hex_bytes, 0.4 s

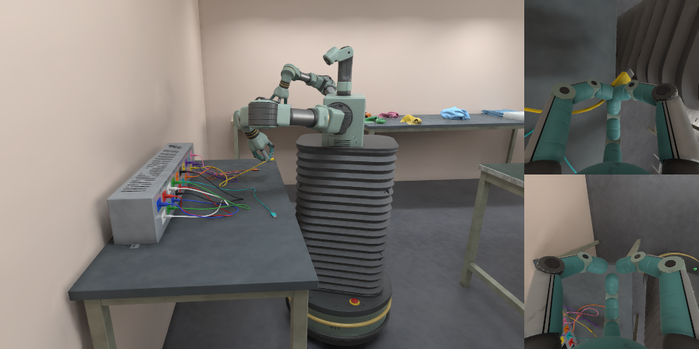R 77 219 1996, -31 93 21, 77 38 -52, 13, tips 0 -14 132, 12 7 132, -13 8 133. L 23 379 1426, 42 84 34, 66 -54 52, 0, tips 0 8 133, 6 -1 134, -6 -1 134. Base. Camera 487, 0 30 95, 100 2 0

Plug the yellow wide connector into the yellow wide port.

800800800800800800E9180080080080080080080080080075F84660C8049EC521D80800800800800800800800800800800800800
